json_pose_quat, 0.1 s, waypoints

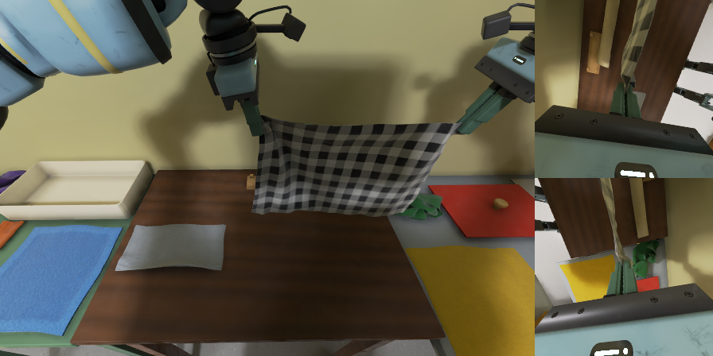R 528 -356 1132, 8 20 -98, 100 2 8, 2. L 525 20 1130, 9 -20 -98, -100 0 -9, 2. Base. Head 0 45. Camera 185 0 1337, 71 0 -70, 0 -100 0
{"right": {"position": [0.528, -0.356, 1.132], "rotation": [0.044, -0.694, -0.711, -0.101], "gripper": 0.002}, "left": {"position": [0.525, 0.020, 1.130], "rotation": [0.040, 0.701, -0.704, 0.102], "gripper": 0.002}, "base": [0.000, 0.000, 0.000], "head": [0.000, 0.779]}

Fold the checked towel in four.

{"right": {"position": [0.528, -0.355, 1.132], "gripper": 0.000}, "left": {"position": [0.525, 0.019, 1.131], "rotation": [0.040, 0.702, -0.704, 0.102]}, "base": [0.000, 0.000, -0.001], "head": [0.005, 0.771]}
